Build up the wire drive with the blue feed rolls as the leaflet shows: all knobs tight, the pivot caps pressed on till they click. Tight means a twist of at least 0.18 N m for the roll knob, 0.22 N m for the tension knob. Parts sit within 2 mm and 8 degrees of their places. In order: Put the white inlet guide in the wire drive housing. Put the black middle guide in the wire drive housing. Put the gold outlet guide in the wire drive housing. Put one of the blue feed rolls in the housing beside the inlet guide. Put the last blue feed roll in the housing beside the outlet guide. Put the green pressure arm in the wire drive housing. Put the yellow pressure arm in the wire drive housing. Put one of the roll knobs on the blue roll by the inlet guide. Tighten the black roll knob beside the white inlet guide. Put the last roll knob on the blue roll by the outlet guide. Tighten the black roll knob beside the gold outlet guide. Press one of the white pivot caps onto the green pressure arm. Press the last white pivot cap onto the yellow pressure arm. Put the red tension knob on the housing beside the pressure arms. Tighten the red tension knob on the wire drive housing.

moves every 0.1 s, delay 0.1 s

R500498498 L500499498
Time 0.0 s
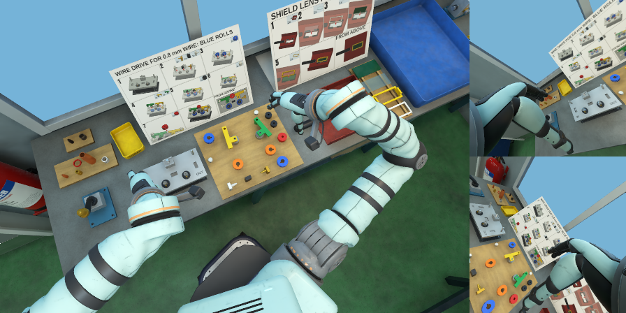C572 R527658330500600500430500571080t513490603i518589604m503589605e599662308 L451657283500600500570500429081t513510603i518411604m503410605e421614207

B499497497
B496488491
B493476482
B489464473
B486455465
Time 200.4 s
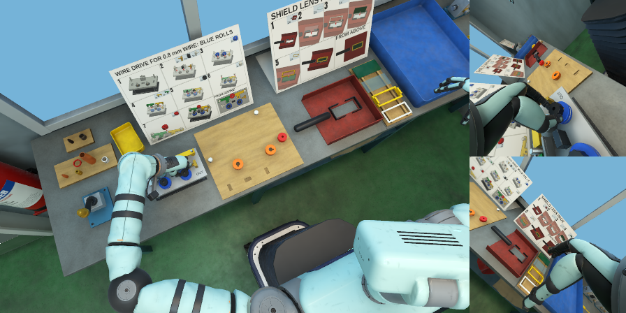C572 R631658339500600500458500591080t513490603i518589604m503589605e692662294 L455719312500600501414501449008t520475604i513446605m506463552e441666230

Lt499502500i500499500
L500499498t499502500i500499500
Lt498505500i500497500m500500502
Lt496505500i501495500m500501505
Lt495504500m500500506
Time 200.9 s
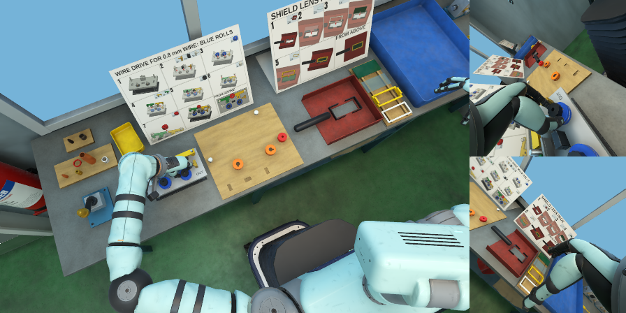C572 R632658339500600500458500591080t513490603i518589604m503589605e692662294 L455719312500600500414500450015t519480604i512441605m506463553e441667231

Lt495501500i500499500m500500505
L500498499500497500500m500500505
L501498498500482500500
L502499497500466500500
L502499496500459500500t499500500m499500501
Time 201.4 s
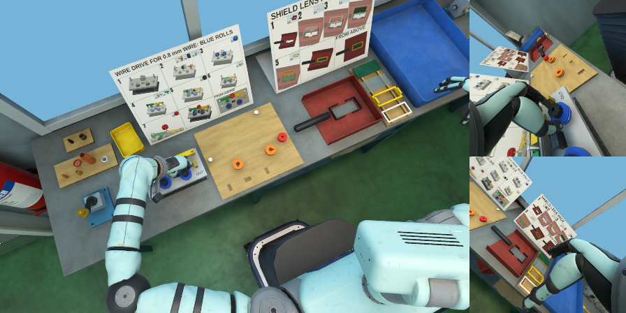C572 R631658339500600500458500591080t513490603i518589604m503589605e692662294 L455719312500600500425500434018t514482604i513439605m506463561e441666228

L502498496500457500500
L502498497500457500500e503481484
L502498498501460500500t500498500i500502500m500500501
L502497499501476500500t500496500i500504500
L501498499501492500500i500505500
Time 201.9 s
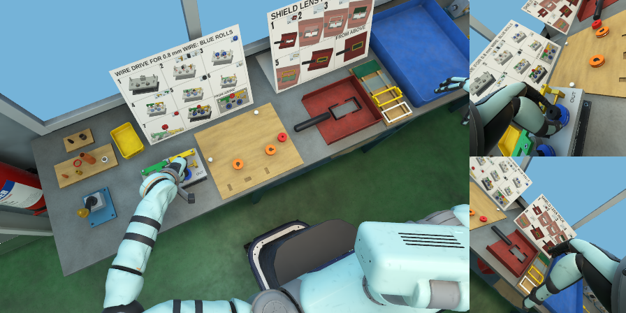C572 R632658339500600500458500591080t513490603i518589604m503589605e692662294 L456719310500600500490500401016t513481604i513440605m505464562e442657217

Lt500496500i500505500
Lt500497500i500505500
L500498499500500500500t500496499i501505499
Lt501484495i503517494m500500498
Lt503472489i505528487m500500497
L500499499500503500500t503469486i505531484
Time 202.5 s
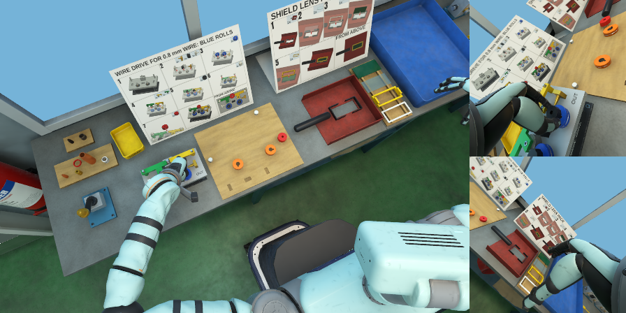C572 R631658339500600500458500591080t513490603i518589604m503589605e692662294 L456719310500600500493500400010t513477604i514445605m505463562e442657217

L500499499500516500500t503468486i505531484m500500497
L500498500500531500500
L500499500500538500500m500500497
L500499501501539500500t500469485
L501499501501540500500
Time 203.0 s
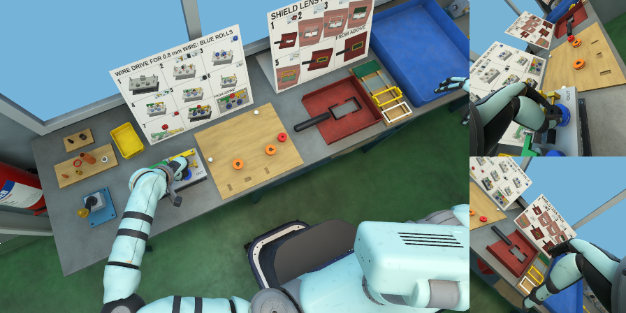C572 R631658339500600500458500591080t513490603i518589604m503589605e692662294 L455719311500600500450500414008t521475604i513446605m505463557e441660220

L502498500500538500500t492470486i506531484m500500497
L503498500500523500500
L503498499500509500500t487472487
Lt485471486m500499498
hold
